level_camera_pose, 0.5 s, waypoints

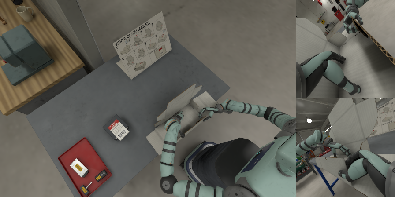R 361 1047 260, -56 31 -77, -82 -11 55, 8, tips 14 28 103, 16 49 103, 4 49 102. L 204 1073 258, 1 100 3, -54 3 -84, 81, tips 14 8 102, 18 -89 104, 4 -87 106. Base. Camera 1887, 0 93 36, 100 0 0
R590762315444531423418489555008t500500500i500500500m500500500 L551768315501600503446503416081t500500500i500500500m500500500 B500500500

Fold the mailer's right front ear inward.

R593762321444531423418489555040t499482501i501518502m500516502 L551772314501600501446501416080t503499500m501495500
